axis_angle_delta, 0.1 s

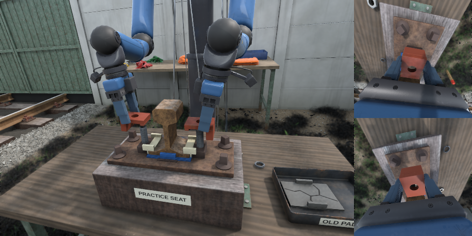R 567 -118 256, 0 15 -99, -100 -2 0, 56. L 570 118 250, -1 -20 -98, 100 1 -1, 56. Base. Camera 1072 192 486, -87 -27 -40, -27 96 -7

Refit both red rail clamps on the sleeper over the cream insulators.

right position: 0.8 2.5 -0.4; rotation: 0.98 -0.14 -0.16 3.1; gripper: 4.6
left position: 0.1 -0.1 0.2; rotation: -0.58 -0.57 0.58 0.9; gripper: 4.6
base: 0.0 0.0 0.0
